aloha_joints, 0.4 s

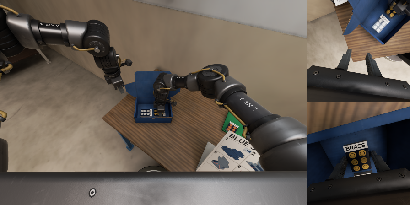R joints 77 -1 -115 64 -62 -1 67, 540 -44 18, 0 0 -100, -100 0 0, 64. L joints 106 24 -111 104 -71 1 -75, 552 181 255, 17 0 -98, -89 -43 -16, 39. Torso joints 845. Base. Head 0 54. Camera 123 0 711, 59 0 -81, 0 -100 0
[1.856, 0.422, -1.941, 1.821, -1.234, 0.019, -1.310, 0.35, 1.347, -0.024, -2.014, 1.111, -1.080, -0.019, 1.176, 0.58, 0.845, 0.000, 0.000, 0.000, -0.001, 0.944]

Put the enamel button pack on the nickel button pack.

[1.857, 0.421, -1.941, 1.823, -1.235, 0.019, -1.308, 0.36, 1.438, 0.006, -1.994, 1.234, -1.125, 0.006, 1.254, 0.58, 0.844, 0.000, 0.000, 0.000, -0.004, 0.944]
